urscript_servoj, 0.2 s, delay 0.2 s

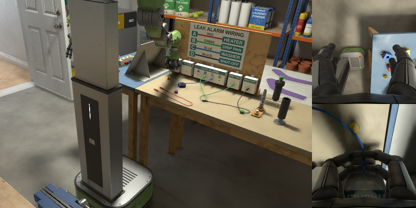R joints -19 51 -1 37 146 107 75, 635 -7 51, -1 0 -100, 1 100 0, 0, tips 18 -7 131, 18 5 130, -18 10 129, -18 -11 129. L joints 68 -16 77 48 127 139 -125, 234 589 129, 0 0 -100, 100 -7 0, 126, tips 18 74 147, 18 -74 147, -18 -74 147, -18 74 147. Torso joints 766. Base. Camera -1019 -1007 746, 73 50 -46, 58 -81 5
servoj([-0.3284, 0.8953, -0.0089, 0.6516, 2.5455, 1.8727, 1.3145]) # right
rq_move(255) # right
set_thumb([0.018, -0.007, 0.131]) # right
set_index([0.018, 0.005, 0.130]) # right
set_middle([-0.018, 0.010, 0.129]) # right
set_ring([-0.018, -0.011, 0.129]) # right
servoj([1.1939, -0.2806, 1.3395, 0.8334, 2.2167, 2.4199, -2.1837]) # left
rq_move(0) # left
set_thumb([0.018, 0.074, 0.147]) # left
set_index([0.018, -0.074, 0.147]) # left
set_middle([-0.018, -0.074, 0.147]) # left
set_ring([-0.018, 0.074, 0.147]) # left
set_torso([0.766])
set_base([0.000, 0.000, 0.0000])

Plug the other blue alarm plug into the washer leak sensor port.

servoj([-0.3270, 0.8834, 0.0005, 0.6659, 2.5405, 1.8773, 1.3090]) # right
set_thumb([0.018, 0.010, 0.117]) # right
set_index([0.018, -0.019, 0.109]) # right
set_middle([-0.018, -0.013, 0.113]) # right
set_ring([-0.018, 0.013, 0.113]) # right
servoj([1.1921, -0.2790, 1.3385, 0.8323, 2.2160, 2.4198, -2.1819]) # left
